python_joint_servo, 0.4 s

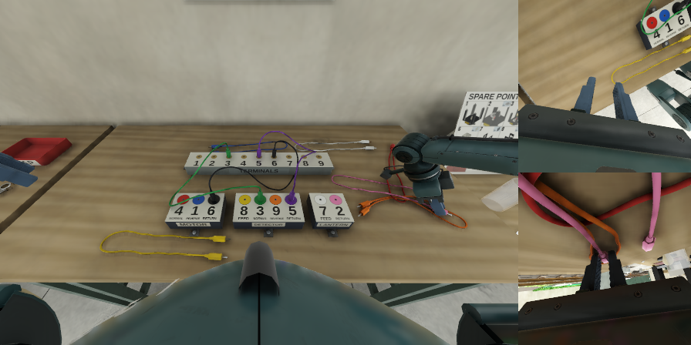R joints 102 62 -127 94 74 -103 -26, 376 -503 17, -37 -60 -71, 85 -53 0, 14. L joints 129 100 -97 118 106 -102 -18, 322 419 211, 25 -22 -94, -66 -75 0, 30. Torso joints 352. Base. Head 0 46. Camera 110 0 431, 70 0 -72, 0 -100 0
right.servo_j([1.785, 1.077, -2.224, 1.647, 1.294, -1.799, -0.447])
right.gripper.move(0.014)
left.servo_j([2.253, 1.750, -1.701, 2.061, 1.855, -1.785, -0.317])
left.gripper.move(0.030)
torso.move(0.352)
base.move(0.000, 0.000, 0.000)
head.move(0.000, 0.798)

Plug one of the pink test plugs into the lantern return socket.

right.servo_j([1.949, 1.131, -2.167, 1.760, 1.258, -1.965, -0.588])
right.gripper.move(0.000)
head.move(0.002, 0.797)
